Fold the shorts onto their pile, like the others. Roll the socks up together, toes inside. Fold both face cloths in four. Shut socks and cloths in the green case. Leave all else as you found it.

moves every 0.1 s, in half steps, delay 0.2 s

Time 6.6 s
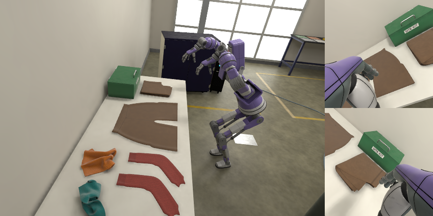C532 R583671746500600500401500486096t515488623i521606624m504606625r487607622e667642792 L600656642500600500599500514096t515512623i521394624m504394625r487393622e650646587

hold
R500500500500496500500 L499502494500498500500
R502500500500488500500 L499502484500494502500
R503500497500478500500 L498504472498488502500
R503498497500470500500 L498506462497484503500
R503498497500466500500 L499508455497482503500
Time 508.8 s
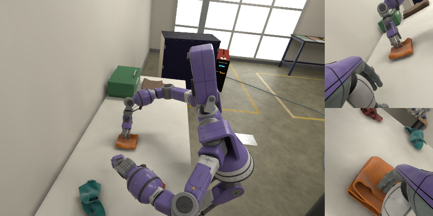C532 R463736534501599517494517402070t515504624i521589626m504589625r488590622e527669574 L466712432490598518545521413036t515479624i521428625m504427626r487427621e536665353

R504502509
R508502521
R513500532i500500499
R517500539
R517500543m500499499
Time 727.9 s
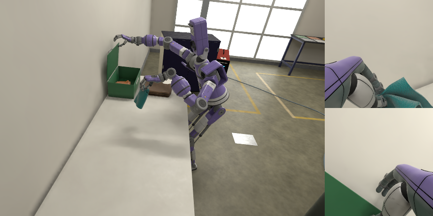C532 R404643750421556474447417482050t515515624i521579625m504579625r488580622e526634757 L482666573451587490585550519005t515467625i521449626m508447626r487452621e579677546

R495500477500498500500 B502498493
R495500468500496500500 B502497491
R495500466500494500500 B502497489
R493500459500494500500 B503496488
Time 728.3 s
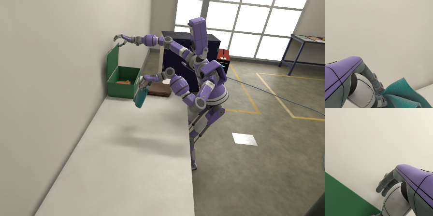C532 R404643751421556475447417483050t515515624i521579625m504579625r488580622e526633758 L479666576451587490585550517005t515467625i521449626m508447626r487452621e577677547

R492500453500494500500 B503495486
R491502449500494500500 B504495485
R492500444500494500500 B504494483
R491500440500494500500 B504494481
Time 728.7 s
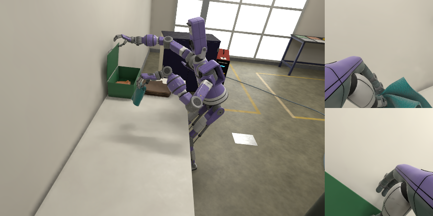C532 R404643750421556474447417482050t515515624i521579625m504579625r488580622e526633760 L475666582451587492585550514005t515467625i521449626m508447626r487452621e571677549

R490500435500492500500 B504494480
R490500433500492500500 B505494479
R489500429500490500500 B505493478
R486500425500490500500 B506492477
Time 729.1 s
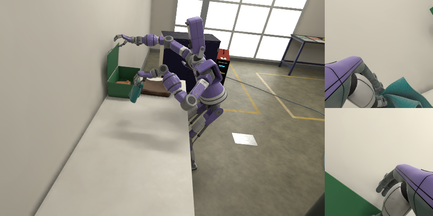C532 R404643751421556475447417482050t515515624i521579625m504579625r488580622e528633765 L468666592450587495586550509005t516467625i521449626m508447626r487452621e563677554

R488500423500490500500 B506492476
R487500421500490500500 B506492476
R487500419500490500500e481496477 B505492476
R488500415500490500500 B506492475
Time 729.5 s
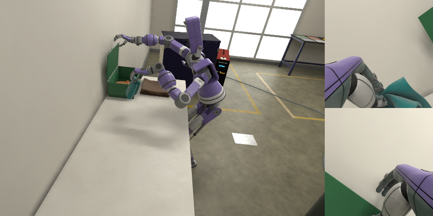C532 R404643751421556475447417482050t515515624i521579625m504579625r488580622e528633769 L460666604450587498587550504004t516467625i521449626m508447626r487452621e552677560

R488500417500490500500 B506492474
R486502417500490500500 B506492474
R487500419498490500500 B506491475
R489498419500490500500 B506491475
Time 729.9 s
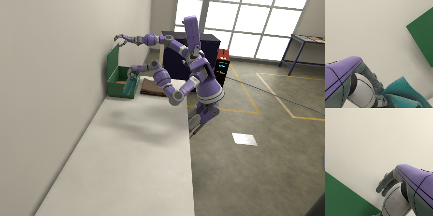C532 R404643751421556475447417482050t515515624i521579625m504579625r488580622e528633773 L453666618450587502587550497004t516467625i521449626m508447626r487452621e542677567

R489500419500490500500 B505492475
R487500421500490500500 B505492475
R488500423500490500500 B505493476
R488498425500492502500 B506493477
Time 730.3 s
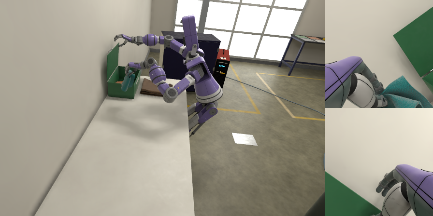C532 R405643752421556475446417483050t515515624i521579625m504579625r488580622e528635778 L447666632450587505586550491004t516467625i521449626m508447626r487452621e531677575

R489502429500492500500 B506493478
R489500431500492500500 B505493479
R490498433500492500500 B504493480
R491502439500492500500 B504494481
